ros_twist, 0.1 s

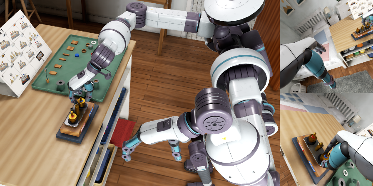R 779 207 946, 0 0 -100, 93 36 0, 20, tips 21 30 154, 24 86 155, 9 55 87. L 451 679 1229, 1 0 -100, -100 0 -1, 119, tips 21 14 152, 30 -130 154, 6 -130 154. Camera 505 1171 1927, 0 -73 -68, -100 -6 6

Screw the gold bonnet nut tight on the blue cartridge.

right_twist: {linear: {x: 0.000, y: 0.000, z: 0.000}, angular: {x: 0.00, y: 0.00, z: 0.00}}
right_gripper: {position: 0.016}
right_thumb: {thumb_x: -0.082, thumb_y: 0.038, thumb_z: 0.008}
right_index: {index_x: 0.065, index_y: -0.037, index_z: 0.008}
right_middle: {middle_x: 0.000, middle_y: 0.000, middle_z: 0.000}
left_twist: {linear: {x: 0.000, y: 0.000, z: 0.000}, angular: {x: 0.00, y: 0.00, z: 0.00}}
left_gripper: {position: 0.119}
left_thumb: {thumb_x: 0.000, thumb_y: 0.000, thumb_z: 0.000}
left_index: {index_x: 0.000, index_y: 0.000, index_z: 0.000}
left_middle: {middle_x: 0.000, middle_y: 0.000, middle_z: 0.000}
